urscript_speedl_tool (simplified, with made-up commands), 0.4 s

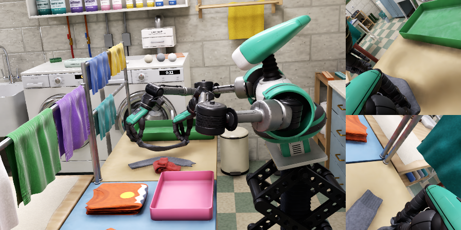R -195 582 1606, 0 100 -1, -90 0 -44, 0, tips 12 40 125, 24 46 124, 4 52 126, -12 47 122, -27 49 109. L 7 583 1599, -1 100 1, 85 1 -52, 0, tips 13 -40 125, 17 -51 125, 5 -51 126, -12 -47 122, -28 -49 109. Base. Camera 675, -2 29 96, 100 8 0

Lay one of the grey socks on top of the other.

right: speedl(in_tool([0.057, 0.036, 0.044, 0.00, 0.00, 0.00]), a=5)
right: rq_move(255)
right: set_thumb([0.000, 0.000, 0.000])
right: set_index([0.000, 0.000, 0.000])
right: set_middle([0.000, 0.000, 0.000])
right: set_ring([0.000, 0.000, 0.000])
right: set_little([0.000, 0.000, 0.000])
left: speedl(in_tool([-0.059, 0.028, 0.043, 0.00, 0.00, 0.00]), a=5)
left: rq_move(255)
left: set_thumb([0.000, 0.000, 0.000])
left: set_index([0.000, 0.000, 0.000])
left: set_middle([0.000, 0.000, 0.000])
left: set_ring([0.000, 0.000, 0.000])
left: set_little([0.000, 0.000, 0.000])
set_base([0.000, 0.000, 0.000])
